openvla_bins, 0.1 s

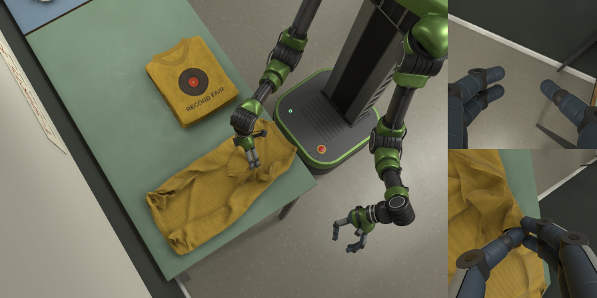R 112 59 1858, 27 84 46, 25 40 -88, 0, tips 0 -6 147, 12 6 148, -12 6 148. L 406 317 1648, -40 74 54, -80 -57 18, 39, tips 0 29 145, 12 -27 147, -12 -28 147. Base. Camera 2715, -1 -29 -96

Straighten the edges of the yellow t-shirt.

133 132 121 127 129 129 0 128 128 128 128 128 128 128 128 128 128 128 128 128 128 128 80 128 128 128 128 128 128 128 128 128 128 128 128
